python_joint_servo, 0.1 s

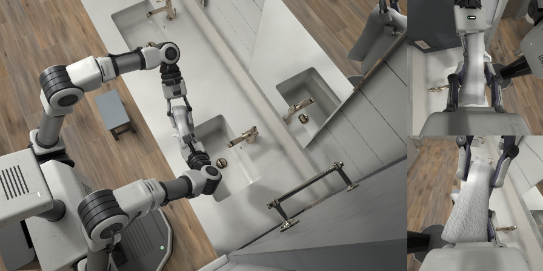R joints 159 -15 105 87 -74 48, 528 32 507, 11 89 -44, 99 -5 15, 12. L joints 154 -4 80 51 -90 68, 533 59 560, -20 -74 -64, -97 26 0, 42. Torso joints 829. Camera 403 -349 1518, 16 32 -93, 87 -49 -1
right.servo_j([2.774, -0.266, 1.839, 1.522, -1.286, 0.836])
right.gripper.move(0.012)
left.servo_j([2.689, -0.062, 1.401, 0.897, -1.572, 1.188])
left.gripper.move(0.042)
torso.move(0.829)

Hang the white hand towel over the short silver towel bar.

right.servo_j([2.811, -0.218, 1.856, 1.504, -1.201, 0.837])
right.gripper.move(0.006)
left.servo_j([2.679, -0.001, 1.348, 0.841, -1.600, 1.223])
left.gripper.move(0.072)
